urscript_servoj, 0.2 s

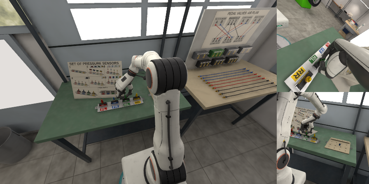R joints 5 22 95 6 96 -150, 556 73 916, 0 0 -100, -25 97 0, 0, tips 25 51 154, 26 81 156, 9 62 97, -14 58 87, -30 57 79. Torso joints 422. Base. Camera 20 132 1492, 68 -21 -70, -30 -95 0
servoj([0.0928, 0.3784, 1.6567, 0.1084, 1.6691, -2.6162])
rq_move(255)
set_thumb([0.025, 0.051, 0.154])
set_index([0.026, 0.081, 0.156])
set_middle([0.009, 0.062, 0.097])
set_ring([-0.014, 0.058, 0.087])
set_little([-0.030, 0.057, 0.079])
set_torso([0.422])
set_base([0.000, 0.000, 0.0000])

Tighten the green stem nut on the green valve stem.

servoj([0.1241, 0.2619, 1.8196, 0.3094, 1.3954, -2.3073])
set_thumb([0.026, 0.061, 0.150])
set_index([0.027, 0.072, 0.151])
set_middle([0.009, 0.062, 0.093])
set_ring([-0.014, 0.059, 0.083])
set_little([-0.030, 0.058, 0.076])
set_base([0.000, 0.000, 0.0004])
